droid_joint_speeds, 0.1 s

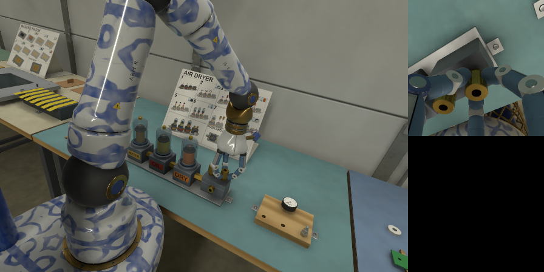R joints 0 13 -26 123 8 47 119, 384 -145 87, -2 0 -100, -87 -50 2, 15, tips 0 -14 145, 13 8 146, -15 9 146. Torso joints 508. Base. Camera -152 -301 510, 80 36 -48, 47 -87 13

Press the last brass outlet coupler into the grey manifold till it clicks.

[0.01, 0.06, 0.01, 0.02, 0.04, -0.07, -0.03, 0.86, 0.000, 0.000, 0.000, 0.000, 0.000, 0.000, 0.000, 0.000, 0.000, -0.001, 0.000, 0.000, 0.00]
